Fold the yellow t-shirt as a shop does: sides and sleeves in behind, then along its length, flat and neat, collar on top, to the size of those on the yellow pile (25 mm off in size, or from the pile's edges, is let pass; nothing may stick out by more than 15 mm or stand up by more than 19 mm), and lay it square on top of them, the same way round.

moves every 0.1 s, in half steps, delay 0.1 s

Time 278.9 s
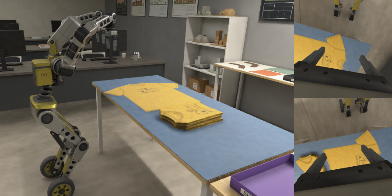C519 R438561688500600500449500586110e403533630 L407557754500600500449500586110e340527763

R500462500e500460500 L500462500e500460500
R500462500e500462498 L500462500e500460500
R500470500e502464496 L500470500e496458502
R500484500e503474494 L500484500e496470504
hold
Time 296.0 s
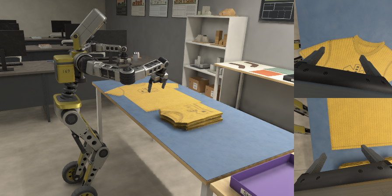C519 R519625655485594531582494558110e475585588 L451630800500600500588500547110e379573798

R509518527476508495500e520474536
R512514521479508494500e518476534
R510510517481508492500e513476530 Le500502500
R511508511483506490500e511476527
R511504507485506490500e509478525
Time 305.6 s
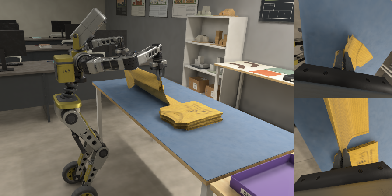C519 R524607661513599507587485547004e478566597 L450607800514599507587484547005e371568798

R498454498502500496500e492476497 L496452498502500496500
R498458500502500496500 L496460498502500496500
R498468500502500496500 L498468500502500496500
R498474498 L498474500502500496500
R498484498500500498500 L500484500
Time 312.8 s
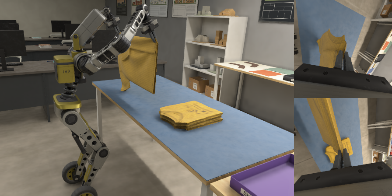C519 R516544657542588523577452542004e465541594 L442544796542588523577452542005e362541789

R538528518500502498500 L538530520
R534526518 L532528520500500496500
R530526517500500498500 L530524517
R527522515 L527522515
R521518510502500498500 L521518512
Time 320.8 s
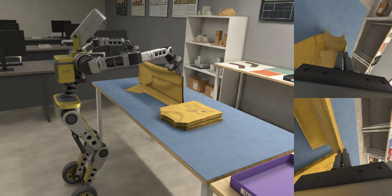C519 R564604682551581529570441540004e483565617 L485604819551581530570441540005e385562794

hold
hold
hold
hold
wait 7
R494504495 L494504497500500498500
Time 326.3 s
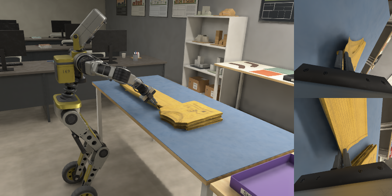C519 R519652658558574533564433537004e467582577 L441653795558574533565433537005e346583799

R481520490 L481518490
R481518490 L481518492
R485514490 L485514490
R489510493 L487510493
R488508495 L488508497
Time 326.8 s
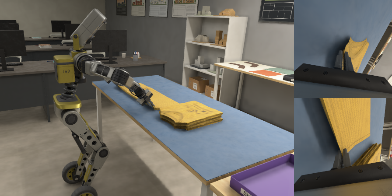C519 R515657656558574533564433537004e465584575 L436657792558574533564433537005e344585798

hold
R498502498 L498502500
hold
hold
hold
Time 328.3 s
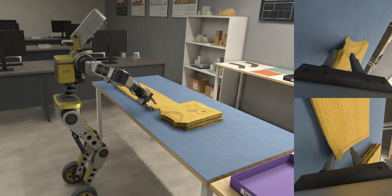C519 R515656656558574533565433537044e465584575 L436656793558575533565433537044e343585798

R481496490495500508500 L481494490495500508500
R471496485495500510500 L473496485493500509500
R468494482493500513500 L470494481493500513500
R470488481490500515503 L468488480492500515503
R475474485490500517500 L473474485490500517500
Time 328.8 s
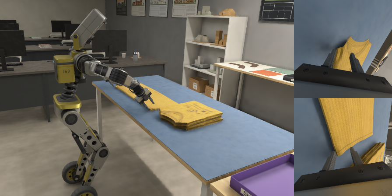C519 R510655653552580530570440540044e463583573 L431654790552580530569440540044e340584797

R483458490490500521503 L483458492490500521504
R496444498488500523500 L496446500488500523500
R506440503488500523500 L506440503488500523500
R503458506492504515500 L508456503492504515500
R497478508497512508500 L504478500497510508500
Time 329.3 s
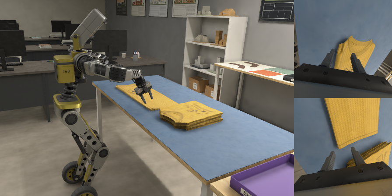C519 R507642651536591521579459545050e463578573 L428643788536591521579459545051e340581797

R493486509500516504500 L504488500500514504500
R493488513502518504503e514486518 L506488501502516504503
R490488515501520506500 L506486501501518506500
R490486517501524506500 L508486501501518506500
R488484521503526506500 L510486501501520506500
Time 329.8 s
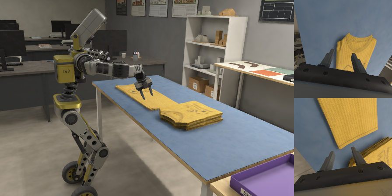C519 R505638654533593515587464533053e467575577 L429638788532593515587464534054e342580798

R488484523503526508503 L512484501501524508500
R485484527501528508500 L516482500501526508500
R482484532501530508500 L518484500501526508504
R480484536503532508500 L520486500501528508500
R480484538503534510503 L522486498503528508500
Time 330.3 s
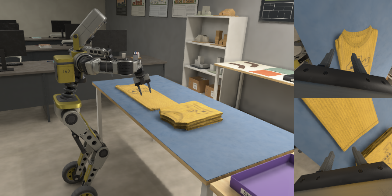C519 R501633661529595509595470508056e473572585 L433633788528595510595471514057e347578799

R477486544503536510500e525478551 L526486499503528510500
R475488550503536510500 L528486499501530510500
R474488554503536510500 L532488497501530510500e544486503
R472490555503536510500 L534490498501530508503e552482500
R472494557503536510500 L538492498503530508500
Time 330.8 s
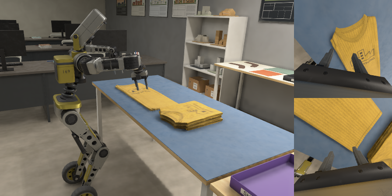C519 R495629673522598503595480475059e480567600 L440630788521598504597480486058e358576800

R469494561503534510500 L538494498503530510500
R469494565503534508500 L541494496501530510500
R469496567503534508500 L543496496501530508500
R469498565503532510500 L545498497501528508500
R469500565503532508500 L545500497501526508500
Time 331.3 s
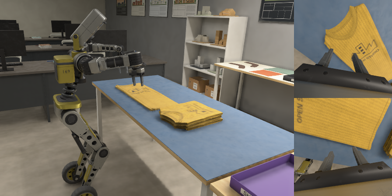C519 R486628691513599499582489445059e484565619 L451628787513599500590489458061e373573799

R471502565503530508500 L543502496503524508500
R471502563503528508500 L541502496503524506500
R474502560503526506500 L541502496501522506500
R474502558501524506500 L541502496501520506500
R476502554501520506500e491500551 L537502496501518506500
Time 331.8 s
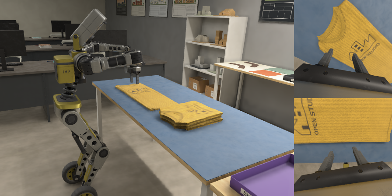C519 R478628708505600499564496424059e484566637 L463628786505600499579496438061e389573794

R479502548502518504500e489498545 L532504497502516504500
R481502542502516504500e490500537 L528504499502514504500
R484504535502514504500 L522504498502512504500
R492502519 L514502498
R497500506
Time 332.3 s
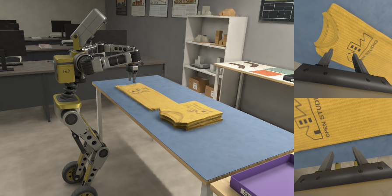C519 R473629720500600499551499414059e481567649 L471629785500600500569500427061e400573789

hold
R500500500
hold
R498500500 B501500498
R492500501 L502498498500502500500 B503500495
R488500501500498500500 L509500495 B505500492
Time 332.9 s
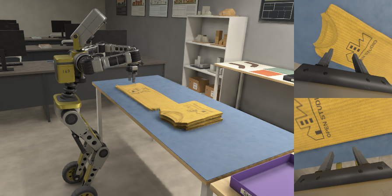C519 R472629721500600500550500413059e481567650 L473629785500600500568500427061e401573788

R484500500 L511500491500502500500 B507500490
R480500502500498500500 L509500491500502500500 B509500487
R475500505500496500500 L509500491500502500500 B510500484
R471500507500494500500 L511502491500504500500 B511500482
R467500509500494500500 L509500491 B513500480
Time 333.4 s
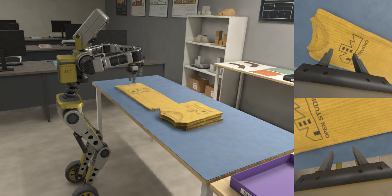C519 R473629719500600500548500412059e483566648 L485629780500600500563500422061e412573787

R465500510500494500500 L507500493 B514499479
R464500512500492500500 L507500495 B514499478
R460500514502492500500 L504500496500502500500 B514500478
R460500518502492500500 B514500478
R462500520500492502500 B514500478
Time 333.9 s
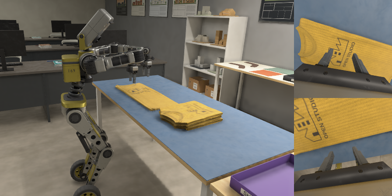C519 R474629718500600500547500412059e486566647 L502629772500600500554500416061e429573785

R462500516498492502500 B513500479
R464500514500492500500 L498500502 B512500481
R468500517500492500500 L496500504500498500500 B511500483
R472500515500492500500 L495500506 B510500485
R476500514500494500500 L495500508500498500500 B508500487
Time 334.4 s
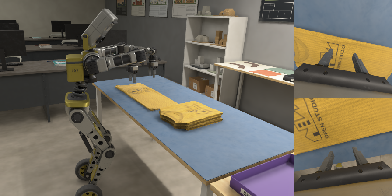C519 R474629719500600500547500412059e489566648 L515629766500600500549500413061e444573784

R478500514500494500500 L493498509 B506499490
R483500512500496500500 L493498509500498498500 B504499493
R489500509500496500500 L493500511500496500500 B503500497
R495500510 L491500513
R497500510500498500500 L491500513500498500500
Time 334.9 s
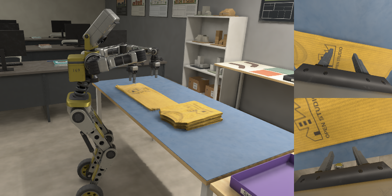C519 R474629720500600500549500413059e489566650 L518629765500600500548500412061e449573785

R498500504500498500500 L495500508
R498500500
R500500500 L500500500
hold
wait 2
R500514500 L503514494
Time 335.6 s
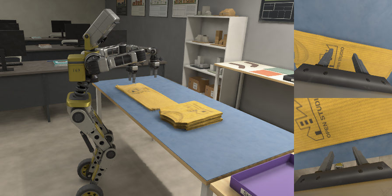C519 R473629721500600500549500413059e489566651 L517629767500600500549500413061e448573787

R500528502500500500506 L507528487500500500504
R500544504 L512544479
R499556506 L515556473
R497562506 L515564469500498500500
R497564506 L518566468
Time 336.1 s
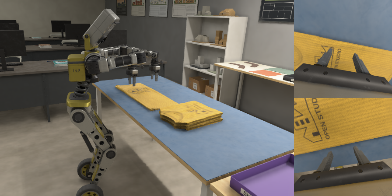C519 R473638722500600500549500413065e489571653 L519638763500600500549501413065e451577784

R499564506 L517564470
R499560506 L515560471
R500552504 L513552475
R500544502 L510544479
R500534502502498500500 L505534488498498500500
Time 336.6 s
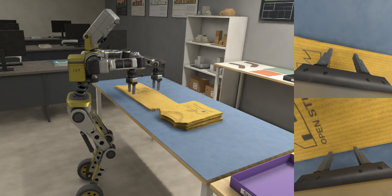C519 R472654723500600500549500413065e489580656 L523654755500600500549501413065e456585776

R500526500 L502526496
R500518500 L500518500
R500514500 L500514500
R500512500 L500512500
R500508500 L500508500
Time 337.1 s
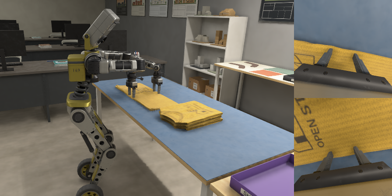C519 R472661723500600500550500413065e488583657 L524661753500600500550500413064e457589774

hold
hold
R498506500498500500492 L500504500500502500492
hold
R500506498500500500500 L500504500500500500500
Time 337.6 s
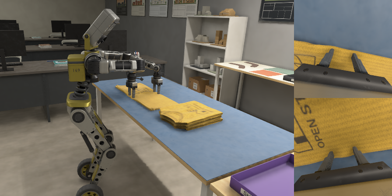C519 R472661724500600500550500413057e488584657 L524662753500600500550500413057e457589774

R500506498
R500506498500500500494 L500504500500500500495
hold
hold
hold
R500506500498500500494 L500504500500500500493
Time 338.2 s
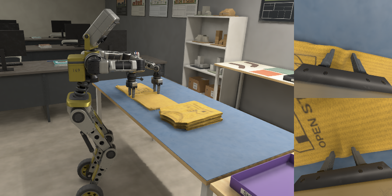C519 R472661724500600501550500413052e488584657 L524662753500600500550500413052e457589774

hold
R500506498500500500500
hold
R500506498500500500493 L500504500500500500494
hold
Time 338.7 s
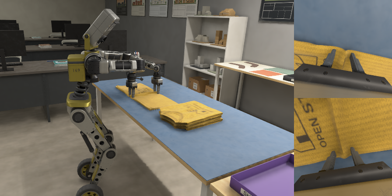C519 R472661724500600500550500413040e488584657 L524662753500600500550500413039e457589774

hold
hold
R500506500500500500494 L500504500500500500494
hold
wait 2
R500506498498500500493 L500504500500500500494
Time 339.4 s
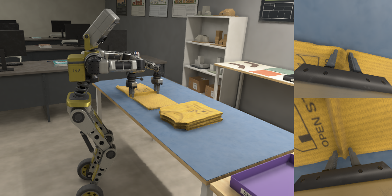C519 R472661724500600501550500413034e488584657 L524662753500600500550500413034e457589774

hold
hold
hold
R500506500500500502494 L500504502500500502493
hold
R500506498500500500500 L500506500
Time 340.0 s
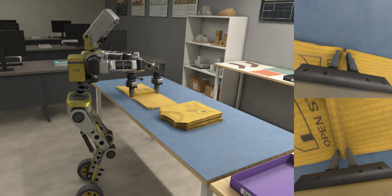C519 R472661724500600500550500413022e488584657 L524661753500600500550500413021e457589774

hold
R500506498500500500493 L500504500500500500494
hold
hold
hold
R500506500498500500492 L500504500500500500492
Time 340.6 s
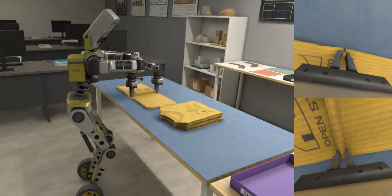C519 R472661724500600501550501413016e488584657 L524662753500600500550500413016e458589774

R500506500498500500492 L500504500500500500492
hold
R500506498
hold
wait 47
R497500506502500500500 L495500508
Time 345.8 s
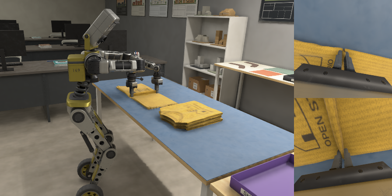C519 R472661724500600500550500413008e488584657 L524662753500600500550500413008e457589774

R493494511502500502500 L491494513502500502500
R488488519504500502500 L490488519504500502500
R488484521506500503500 L490482521506500503500
R488480523506500503500 L488478523506500503500
R485478527506500505500 L485478527508500503500
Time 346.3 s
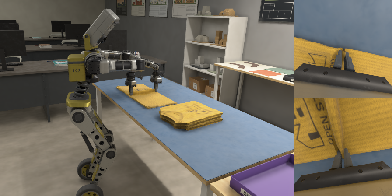C519 R470659728498600504550504413008e488583658 L522659757498600503550504413008e456588776

R483478530508500505500 L483480530508500505500
R482478532510500505500 L480480532509500507500
R480478534512500505500 L480478536509500507500
R478476538511500507500 L480476538511500507500
R478474538511500507500 L478472540511500507500
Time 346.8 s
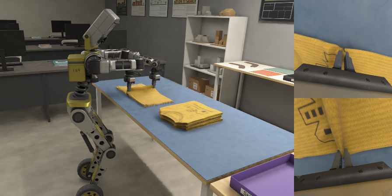C519 R465652736493599512549513414008e486583661 L517653766493599511550513414008e453584780

R478470540512500505500 L478470538511502507500
R476464540512500505500 L478464540512500505500
R475458542511500507500 L475460542512500505500
R480454536510500505500 L478454538510500505500
R483450530508500505500 L483448530507500507500
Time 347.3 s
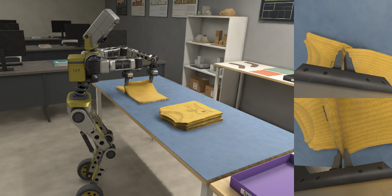C519 R459643747488597522548525416008e484581665 L510643777488597522548525416008e450578785

R486442523508500505500 L488440523508500505500
R490436517506500503500 L492436517506500503500
R493430511504500502500 L493432511504500502500
R493428509 L495428510
R498428504 L497428506e496462496
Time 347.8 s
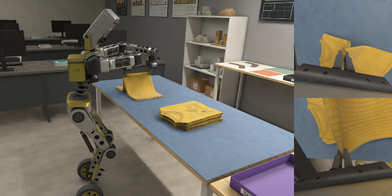C519 R456625752485595526547531417008e482575668 L508626782485595526547530417008e447570787

R500430500 L500428502
R500430498 L502428498
R500430500 L502430496e502462484
R502430498 L500430496e500456482
R502432496 L500432498e500452478
